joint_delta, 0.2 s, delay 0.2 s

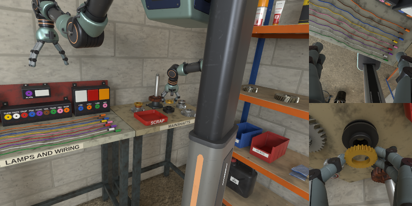R joints -21 28 96 6 -62 -28, 355 -461 85, 24 -31 -92, 78 62 0, 49, tips 0 -33 145, 12 32 146, -12 33 146. L joints 42 -7 73 -5 -115 92, 607 186 340, 0 0 -100, 0 -100 0, 126, tips 0 75 145, 12 -74 147, -12 -74 147. Torso joints 918. Base. Camera -284 598 449, 56 -77 -30, -80 -60 6

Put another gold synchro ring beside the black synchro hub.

R522466431474547488486t500507499i500494499m500494499 L499500501500499500500 B500500500
